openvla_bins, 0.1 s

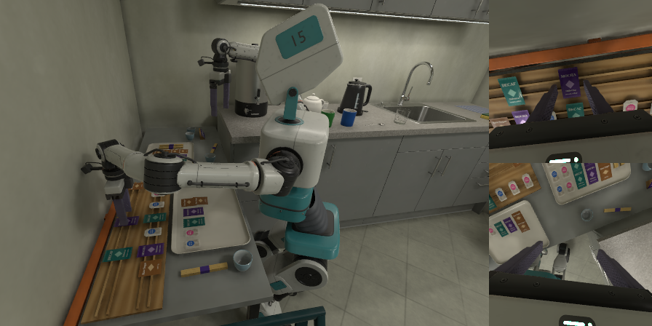R -110 -245 1106, -5 88 48, 31 -44 84, 128. L -428 187 875, -5 88 48, -22 -48 85, 61. Base. Camera 650, 5 -88 -48

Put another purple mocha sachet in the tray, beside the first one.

128 128 128 128 128 128 255 128 130 129 128 128 128 123 128 128 128
